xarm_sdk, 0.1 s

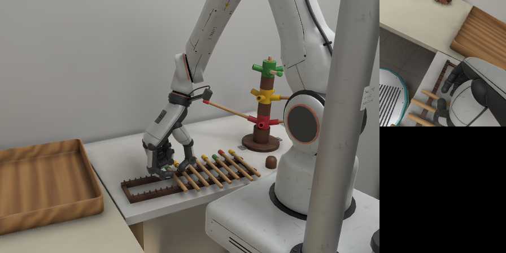R 448 43 39, -25 -19 -95, 25 93 -26, 5, tips 24 48 155, 25 86 157, 9 62 105, -14 57 94, -30 56 84. Base. Camera -327 658 617, 70 -59 -40, -64 -77 2
arm.set_servo_cartesian([448.0, 43.2, 39.2, -164.8, -10.8, 161.9])
arm.set_gripper_position(30)
arm.move_thumb(23.9, 47.6, 154.7)
arm.move_index(25.4, 85.8, 157.1)
arm.move_middle(9.0, 61.6, 105.4)
arm.move_ring(-13.8, 57.3, 93.6)
arm.move_little(-30.5, 55.5, 84.3)
base.move(0.0, 0.0, 0.0)

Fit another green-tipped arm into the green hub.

arm.set_servo_cartesian([448.0, 42.3, 37.1, -164.8, -10.5, 161.9])
arm.set_gripper_position(29)
arm.move_thumb(23.5, 47.2, 154.7)
arm.move_index(25.8, 86.0, 157.0)
arm.move_middle(8.9, 62.2, 104.9)
arm.move_ring(-13.9, 56.9, 93.1)
arm.move_little(-30.0, 55.6, 84.1)
base.move(-0.1, 0.0, 0.0)
